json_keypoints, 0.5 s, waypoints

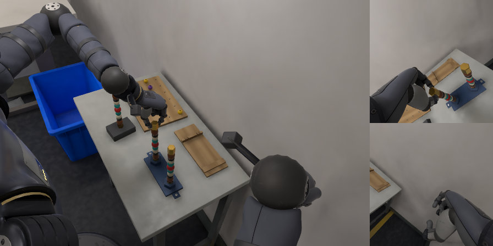R 477 -391 385, 0 0 -100, 100 0 0, 21, tips 16 22 106, 17 73 107, 6 44 74, -10 40 66, -22 39 59. L 474 43 226, -2 0 -100, -98 20 2, 8, tips 16 -31 124, 15 -62 125, 6 -45 63, -10 -43 56, -22 -42 51. Base. Camera 143 -465 895, 45 50 -74, 78 -62 6
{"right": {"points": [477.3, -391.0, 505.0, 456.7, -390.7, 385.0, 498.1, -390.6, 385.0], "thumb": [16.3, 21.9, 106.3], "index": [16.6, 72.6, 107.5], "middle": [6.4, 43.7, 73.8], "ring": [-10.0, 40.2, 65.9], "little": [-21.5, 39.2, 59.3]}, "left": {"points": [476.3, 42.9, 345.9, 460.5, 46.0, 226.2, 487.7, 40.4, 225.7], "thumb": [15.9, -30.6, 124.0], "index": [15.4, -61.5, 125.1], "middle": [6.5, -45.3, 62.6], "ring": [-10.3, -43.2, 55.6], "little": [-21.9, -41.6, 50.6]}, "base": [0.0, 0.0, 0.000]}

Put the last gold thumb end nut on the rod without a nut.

{"right": {"points": [477.8, -391.2, 505.1, 457.3, -390.9, 385.1, 498.4, -390.9, 385.1], "thumb": [16.5, 22.5, 106.0], "index": [17.2, 72.7, 107.4], "middle": [6.5, 43.6, 73.3], "ring": [-10.1, 40.3, 65.4], "little": [-20.8, 38.6, 59.5]}, "left": {"points": [476.6, 43.7, 344.5, 470.1, 52.3, 224.6, 479.4, 34.6, 224.5], "thumb": [16.3, -41.1, 121.2], "index": [16.6, -51.6, 122.0], "middle": [6.4, -45.4, 62.5], "ring": [-10.1, -42.6, 55.7], "little": [-21.4, -41.6, 50.5]}}
